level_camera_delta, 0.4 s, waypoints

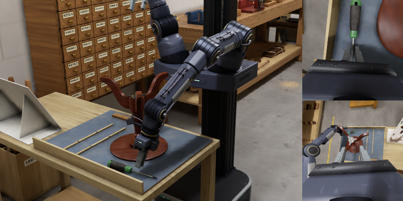R -65 264 1719, -19 80 -57, -88 12 47, 44. L -68 792 1346, -30 95 -7, 45 20 87, 14. Base. Camera 848, -1 37 93, 100 3 0

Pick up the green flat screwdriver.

R500500500 L490531499 B500500500
